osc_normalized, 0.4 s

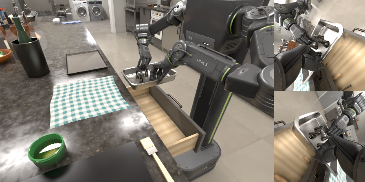R 370 -110 956, 29 0 -96, -3 100 0, 0, tips 13 32 104, 17 43 106, 4 43 105, -11 42 103, -23 39 92. L 366 44 956, 31 1 -95, -2 100 0, 0, tips 13 -34 105, 18 -45 106, 3 -46 105, -10 -45 102, -23 -41 92. Camera 692 565 1319, -32 -76 -57, -92 39 -1

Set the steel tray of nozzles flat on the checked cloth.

[0.514, 0.007, 0.021, 0.010, -0.002, -0.012, 1.00, 0.000, 0.000, 0.000, 0.000, 0.000, 0.000, 0.000, 0.000, 0.000, 0.000, 0.000, 0.000, 0.000, 0.000, 0.000, 0.522, 0.004, 0.017, -0.012, -0.002, -0.004, 1.00, 0.000, 0.000, 0.000, 0.000, 0.000, 0.000, 0.000, 0.000, 0.000, 0.000, 0.000, 0.000, 0.000, 0.000, 0.000]
